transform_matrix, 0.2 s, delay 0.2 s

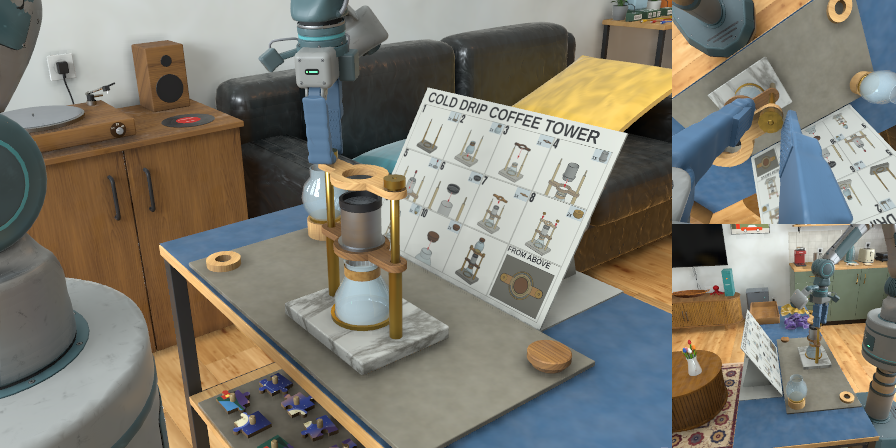R 505 185 259, 6 6 -100, 69 72 8, 35. Base. Camera 44 -644 542, 45 80 -39, 86 -50 -4
matrix: -0.720 0.692 0.059 0.505 0.694 0.718 0.057 0.185 -0.003 0.082 -0.997 0.259; gripper: 0.035
base: 0.000 0.000 0.000

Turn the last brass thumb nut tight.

matrix: -0.975 -0.221 -0.019 0.491 -0.222 0.971 0.084 0.189 0.000 0.086 -0.996 0.259
